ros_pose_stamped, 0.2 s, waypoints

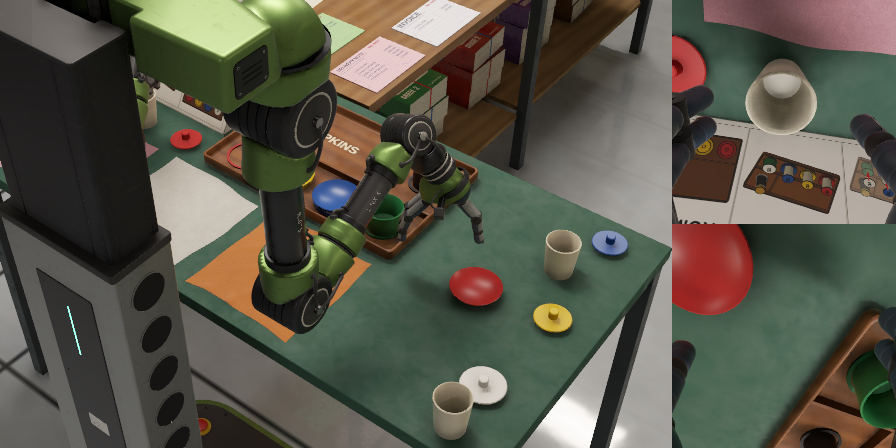R 442 -280 875, 0 1 -100, -51 86 1, 125, tips 0 -71 145, 12 70 146, -12 71 146. L 428 508 907, 1 0 -100, -7 100 0, 92, tips 0 55 145, 12 -55 147, -12 -55 147. Base. Camera -771 -979 2168, 58 45 -67, 61 -79 -1
right_pose: {position: {x: 0.4423, y: -0.2800, z: 0.8749}, orientation: {x: -0.262, y: 0.965, z: 0.003, w: 0.001}}
right_gripper: {position: 0.1245}
right_thumb: {thumb_x: 0.0000, thumb_y: -0.0712, thumb_z: 0.1449}
right_index: {index_x: 0.0115, index_y: 0.0701, index_z: 0.1463}
right_middle: {middle_x: -0.0115, middle_y: 0.0707, middle_z: 0.1461}
left_pose: {position: {x: 0.4276, y: 0.5076, z: 0.9067}, orientation: {x: -0.036, y: 0.999, z: -0.001, w: 0.003}}
left_gripper: {position: 0.0925}
left_thumb: {thumb_x: 0.0000, thumb_y: 0.0551, thumb_z: 0.1455}
left_index: {index_x: 0.0115, index_y: -0.0545, index_z: 0.1467}
left_middle: {middle_x: -0.0115, middle_y: -0.0545, middle_z: 0.1467}
base: {forward: 0.0000, left: 0.0000, turn_left: 0.000}

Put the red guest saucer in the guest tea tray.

right_pose: {position: {x: 0.4359, y: -0.3368, z: 0.8612}, orientation: {x: -0.245, y: 0.970, z: -0.001, w: 0.002}}
right_gripper: {position: 0.1243}
right_thumb: {thumb_x: 0.0000, thumb_y: -0.0706, thumb_z: 0.1450}
right_index: {index_x: 0.0115, index_y: 0.0697, index_z: 0.1464}
right_middle: {middle_x: -0.0115, middle_y: 0.0701, middle_z: 0.1462}
left_gripper: {position: 0.0926}
left_thumb: {thumb_x: 0.0000, thumb_y: 0.0554, thumb_z: 0.1455}
left_index: {index_x: 0.0115, index_y: -0.0548, index_z: 0.1463}
left_middle: {middle_x: -0.0115, middle_y: -0.0548, middle_z: 0.1463}
base: {forward: 0.0002, left: 0.0003, turn_left: 0.000}
